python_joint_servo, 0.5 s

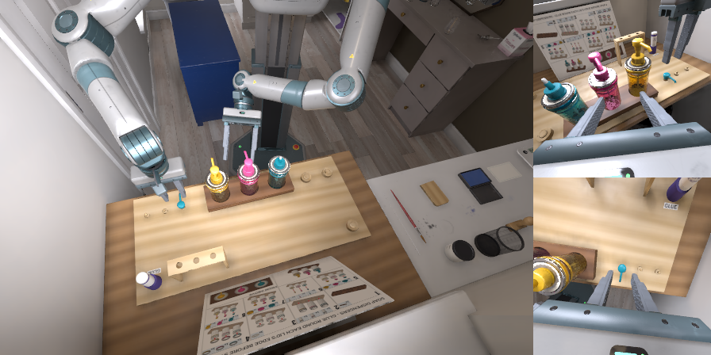R joints 58 47 -75 85 69 -79 22, 624 -360 946, -1 0 -100, 26 -97 -1, 42. L joints 55 -8 -119 99 -1 -103 -65, 487 -161 955, 84 -9 -53, -11 -99 -1, 82. Torso joints 930. Base. Camera 961 -114 1656, -49 6 -87, 2 100 5
right.servo_j([1.004, 0.822, -1.305, 1.482, 1.209, -1.380, 0.382])
right.gripper.move(0.042)
left.servo_j([0.967, -0.134, -2.072, 1.732, -0.017, -1.794, -1.139])
left.gripper.move(0.082)
torso.move(0.930)
base.move(0.000, 0.000, 0.000)

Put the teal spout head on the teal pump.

right.servo_j([0.959, 0.795, -1.312, 1.425, 1.175, -1.320, 0.363])
